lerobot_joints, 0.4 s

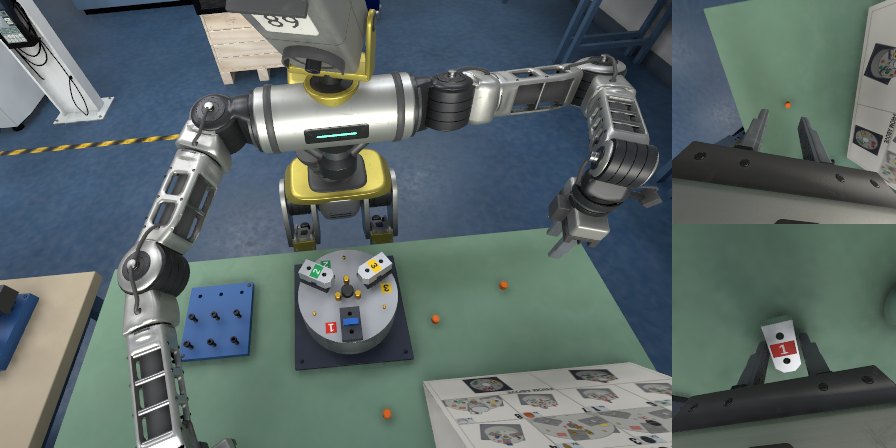R joints 74 24 -79 41 -103 82 -13, 598 -262 20, 0 0 -100, 48 -88 0, 43. L joints 101 98 -91 126 -85 99 -82, 289 400 181, 0 0 -100, 93 -36 0, 42. Torso joints 394. Base. Camera 610 -21 757, -59 0 -81, 9 99 -6
{"right_j1.pos": 73.8, "right_j2.pos": 23.7, "right_j3.pos": -78.5, "right_j4.pos": 40.6, "right_j5.pos": -103.3, "right_j6.pos": 82.1, "right_j7.pos": -12.5, "right_grip.pos": 39, "left_j1.pos": 101.1, "left_j2.pos": 97.5, "left_j3.pos": -91.1, "left_j4.pos": 126.1, "left_j5.pos": -85.4, "left_j6.pos": 99.1, "left_j7.pos": -82.3, "left_grip.pos": 38, "t1.pos": 394.4, "forward.pos": 0.0, "left.pos": 0.0, "turn_left.pos": 0.0}

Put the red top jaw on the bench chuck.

{"right_j1.pos": 74.5, "right_j2.pos": 24.5, "right_j3.pos": -78.5, "right_j4.pos": 42.5, "right_j5.pos": -103.2, "right_j6.pos": 83.2, "right_j7.pos": -11.6, "right_grip.pos": 22, "left_j1.pos": 101.1, "left_j2.pos": 97.6, "left_j3.pos": -91.1, "left_j4.pos": 126.2, "left_j5.pos": -85.3, "left_j6.pos": 99.1, "left_j7.pos": -82.4, "left_grip.pos": 38, "t1.pos": 394.4, "forward.pos": -0.2, "left.pos": 0.0, "turn_left.pos": 0.0}
